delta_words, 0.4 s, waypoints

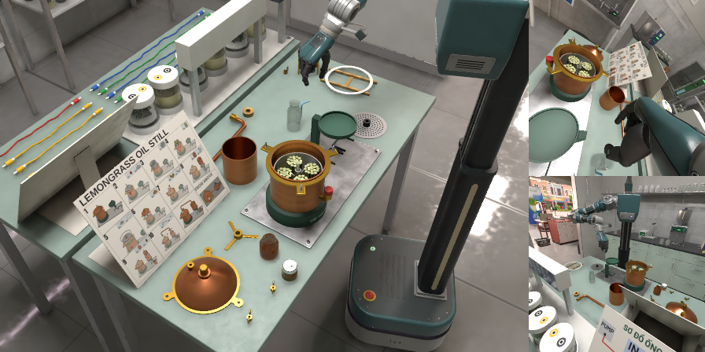R 140 970 1320, 1 100 4, -82 3 -56, 25, tips 15 19 124, 15 75 125, 6 43 74, -10 40 66, -21 39 60. Base. Camera 1250, -1 73 69, 100 1 0

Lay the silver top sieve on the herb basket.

R right 64 down 35 away 65 tipnear 1 ccw 7t499501500i500500500m500500500l500500500 B500500500
